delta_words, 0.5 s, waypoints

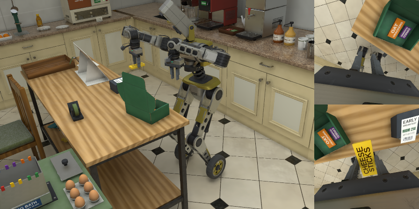R -199 727 1997, -1 100 0, -53 0 84, 44. L 50 729 1726, -1 100 -1, -79 0 61, 26. Base. Camera 1781, -4 46 88, 100 8 0

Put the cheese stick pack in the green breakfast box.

R right 55 down 72 near 159 ccw 7 close 4 L right 9 down 90 near 111 ccw 27 B500500500
